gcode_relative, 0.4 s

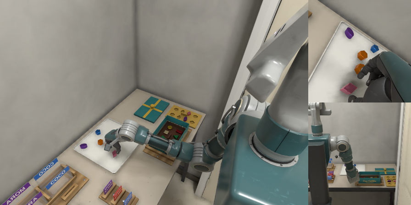R 559 -191 852, -1 -1 -100, 96 -27 0, 22, tips 15 21 124, 15 73 125, 6 43 74, -10 40 66, -22 39 59. Base. Camera 170 287 1628, 29 -72 -63, -92 -40 4

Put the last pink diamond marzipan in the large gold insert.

G91 G1 X1.0 Y0.8 Z-7.5 A0.3 B0.1 C-0.1 S22.0
